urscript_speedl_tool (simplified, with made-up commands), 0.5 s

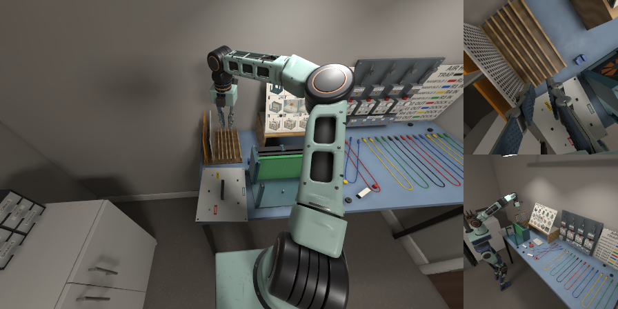R -24 487 619, 4 100 7, 96 -2 -27, 22. Base. Head -5 49. Camera 729, 0 75 66, 100 0 0

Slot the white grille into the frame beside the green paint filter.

speedl(in_tool([0.084, -0.184, 0.039, 0.05, 0.04, -0.63]), a=5)
rq_move(214)
set_base([0.000, 0.000, 0.000])
set_head([0.00, 0.00])
